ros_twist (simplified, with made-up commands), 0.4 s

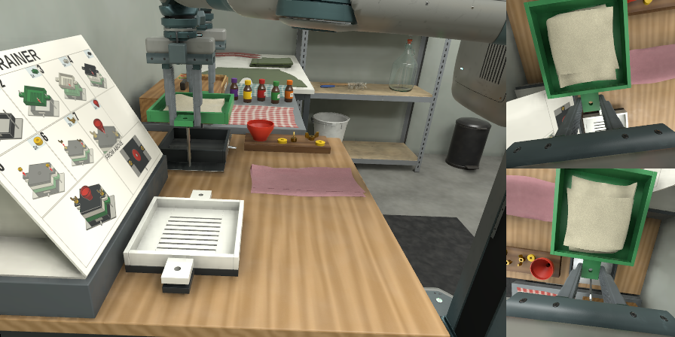R 724 -202 166, 0 0 -100, 100 -1 0, 40. L 727 29 165, -1 1 -100, -100 1 1, 40. Base. Camera 583 792 406, 0 -91 -42, -100 -1 3

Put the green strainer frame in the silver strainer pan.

right_twist: {linear: {x: 0.022, y: -0.175, z: -0.008}, angular: {x: 0.00, y: 0.00, z: 0.00}}
right_gripper: {position: 0.028}
left_twist: {linear: {x: 0.022, y: -0.177, z: -0.008}, angular: {x: 0.00, y: 0.00, z: 0.00}}
left_gripper: {position: 0.028}
cmd_vel: {linear: {x: 0.000, y: 0.000}, angular: {z: 0.000}}
